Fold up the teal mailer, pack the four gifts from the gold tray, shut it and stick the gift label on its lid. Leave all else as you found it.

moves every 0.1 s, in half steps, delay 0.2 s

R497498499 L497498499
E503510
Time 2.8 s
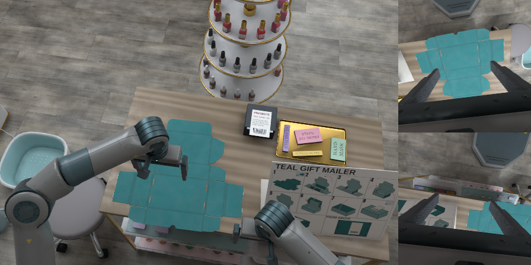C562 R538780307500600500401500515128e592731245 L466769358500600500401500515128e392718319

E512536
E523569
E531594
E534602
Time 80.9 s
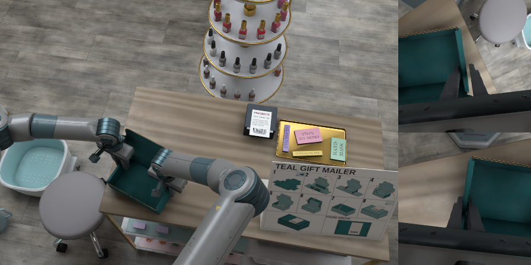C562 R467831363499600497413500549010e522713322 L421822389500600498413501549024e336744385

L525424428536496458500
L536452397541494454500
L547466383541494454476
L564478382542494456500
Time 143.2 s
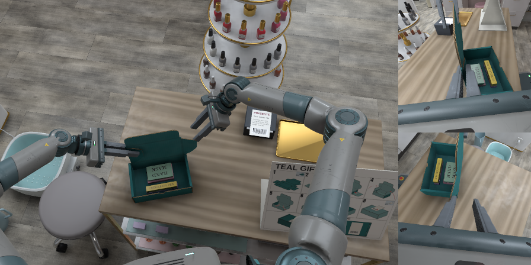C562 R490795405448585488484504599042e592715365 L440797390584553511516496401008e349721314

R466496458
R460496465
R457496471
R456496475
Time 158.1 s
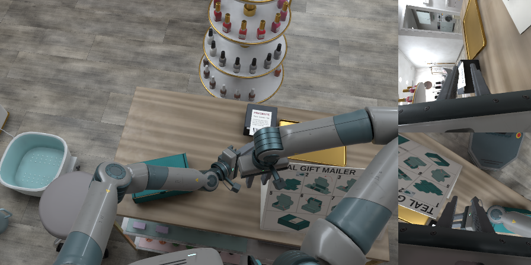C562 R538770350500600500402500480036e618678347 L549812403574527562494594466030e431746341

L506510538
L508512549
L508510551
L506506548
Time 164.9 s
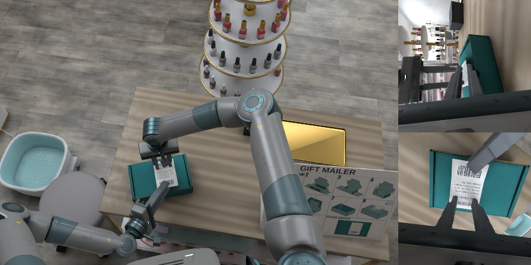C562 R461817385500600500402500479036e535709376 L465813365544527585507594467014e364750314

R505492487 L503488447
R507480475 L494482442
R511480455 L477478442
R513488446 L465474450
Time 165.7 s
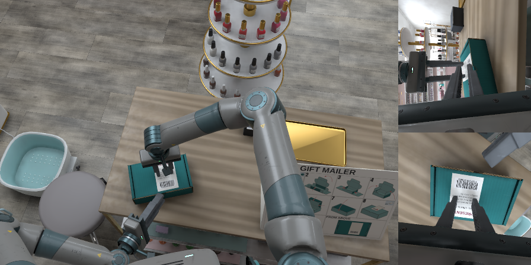C562 R463816377500600500402500479036e537708377 L461809352544527585507594467014e358750307

R507492487
R510476473
R512476453
R514486440
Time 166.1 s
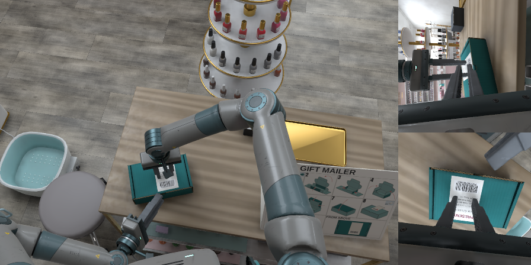C562 R463816375500600500402500479036e538708377 L460808352545527585507594467014e357750305

R513512448
R508528469
R504526489
R503516496
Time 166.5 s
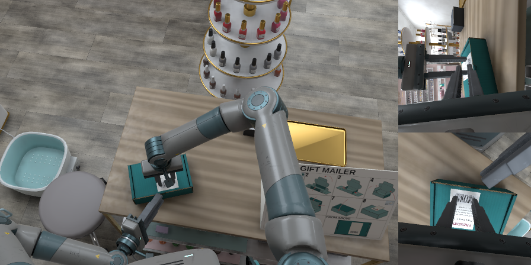C562 R465817367500600500402501479036e539709377 L460808352545527585507594467014e357750305

hold
hold
R503486496 L470494496500500500540e470486477
R504462499e505472503 L438488491500500500540e438474442
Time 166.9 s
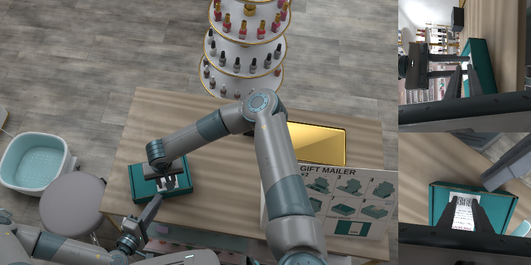C562 R465817367500600501402500479036e539709377 L460808352545527585507594467014e357750305

R515438505e519452506 L407482487500500500535e413456417
R528420512500500500524 L391478482e406450393
R555422520 L383478482e408438391
R580428529 L383478482e416432391
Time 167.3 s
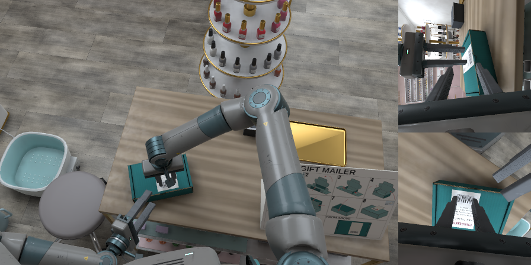C562 R466812368500600500402500479038e540706377 L450807351544527585507594466060e349747298

R600436531 L383476484e426434385
R610442531 L385478484e435434387
R615448526 L391480484e447436399
R614452523 L405482485e461440423
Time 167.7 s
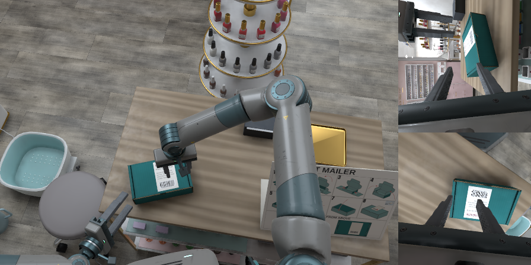C562 R478800372500600500402500479060e552696378 L431803348545527585507594466060e335737280

R602464519 L437488489
R587474516 L466492495
R557486510
R532492504 L498498500
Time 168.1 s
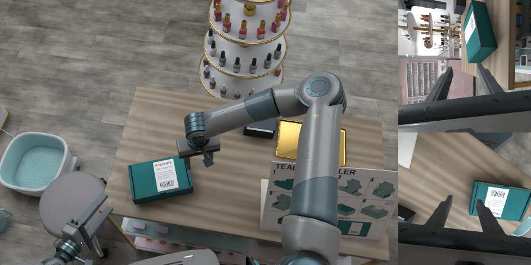C562 R496793376500600500402500479060e571689374 L416801346545527585507594467060e327727265

hold
hold
hold
hold
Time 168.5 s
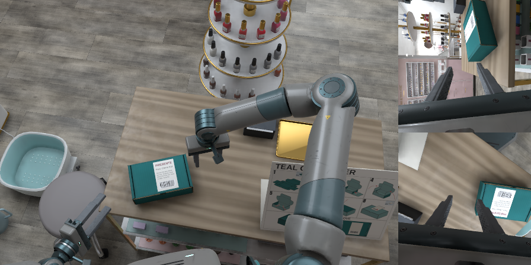C562 R501792377500600500402500479060e578688372 L415801346545527585507594467060e327726264

hold
hold
L504498499
hold
L504496499
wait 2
L502498498
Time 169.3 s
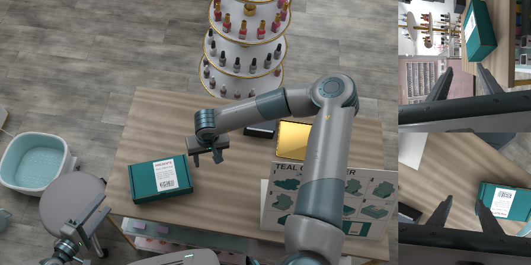C562 R501792377500600500402500479060e578688373 L416801346545527585507594467060e327726264

hold
hold
hold
hold
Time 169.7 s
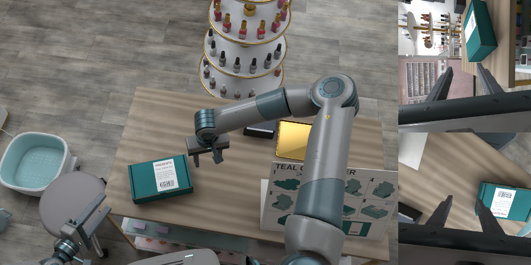C562 R501792377500600500402500479060e578688373 L416801346545527585507594467060e327726264

hold
hold
hold
hold
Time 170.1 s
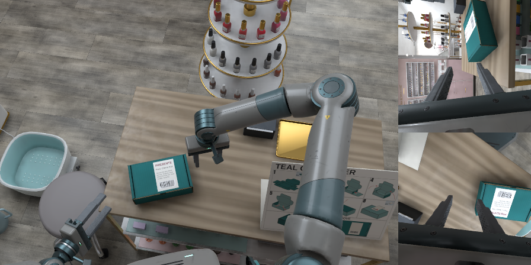C562 R501792377500600500402500479060e578688373 L416801346545527585507594467060e327726264

done
